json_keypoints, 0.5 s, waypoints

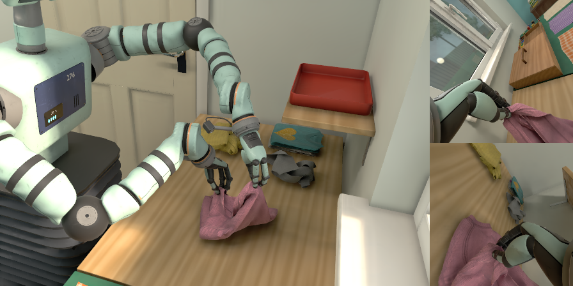R 515 56 102, 24 -22 -95, 42 90 -11, 1, tips 14 34 103, 17 48 105, 3 48 104. L 624 -30 221, 18 -8 -98, -63 76 -17, 0, tips 11 -31 105, 18 -42 105, 3 -41 106. Base. Camera 719 -689 723, -24 82 -52, 95 30 2
{"right": {"points": [486.3, 83.2, 215.9, 510.3, 47.1, 103.5, 519.2, 65.9, 101.3], "thumb": [13.8, 34.3, 102.8], "index": [17.1, 48.0, 104.6], "middle": [3.2, 47.8, 103.9]}, "left": {"points": [602.8, -21.4, 339.2, 617.9, -22.9, 219.7, 630.6, -38.0, 223.2], "thumb": [11.4, -30.9, 105.5], "index": [17.6, -42.0, 105.4], "middle": [2.7, -41.3, 105.9]}, "base": [0.0, 0.0, 0.000]}

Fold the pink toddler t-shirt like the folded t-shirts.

{"right": {"points": [458.2, 73.5, 257.3, 482.2, 37.6, 144.9, 490.7, 55.6, 142.8], "thumb": [13.9, 42.5, 99.8], "index": [16.9, 41.8, 102.3], "middle": [3.4, 45.6, 103.0]}, "left": {"points": [602.5, -10.9, 356.8, 617.6, -12.3, 237.4, 630.3, -27.4, 240.8], "thumb": [13.4, -45.9, 100.5], "index": [16.8, -32.7, 102.2], "middle": [3.6, -35.4, 103.0]}, "base": [0.1, 0.4, 0.000]}
